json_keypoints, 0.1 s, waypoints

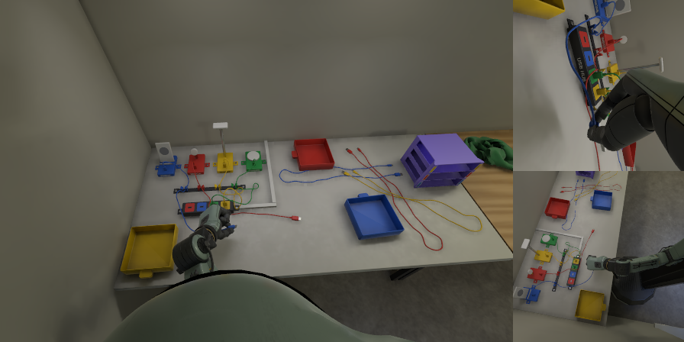R 481 -36 77, 7 -58 -82, 99 11 0, 0, tips 19 42 149, 22 66 150, 8 54 76, -13 51 68. Base. Head -17 51. Camera 102 -22 848, 60 -18 -78, -29 -96 0
{"arm": {"points": [472.6, 33.0, 174.5, 470.6, -37.1, 76.7, 490.5, -34.9, 76.7], "thumb": [19.2, 42.4, 148.5], "index": [22.1, 66.2, 150.4], "middle": [8.1, 54.2, 76.3], "ring": [-13.4, 51.4, 67.6]}, "base": [0.0, 0.0, 0.000], "head": [-0.298, 0.899]}

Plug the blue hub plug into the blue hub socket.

{"arm": {"points": [471.4, 52.8, 183.3, 496.8, 2.7, 76.7, 512.8, 15.1, 76.6], "thumb": [20.4, 51.4, 145.8], "index": [23.4, 56.0, 147.5], "middle": [8.1, 54.1, 76.0]}, "base": [-0.2, 0.0, 0.000], "head": [-0.295, 0.898]}
